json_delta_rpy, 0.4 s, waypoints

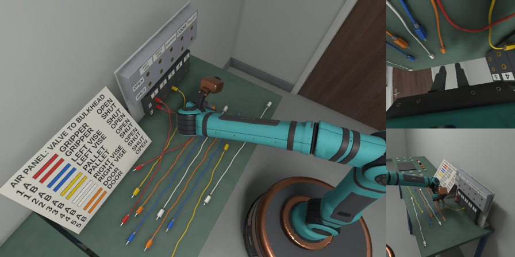R 725 32 86, 20 -76 -62, 97 25 1, 23. Camera 429 518 897, 29 -39 -87, -78 -62 2

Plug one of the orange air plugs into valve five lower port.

{"arm": {"position": {"x": -7.1, "y": -29.1, "z": -17.4}, "rotation": {"roll": 0.0, "pitch": 0.8, "yaw": -5.8}}}
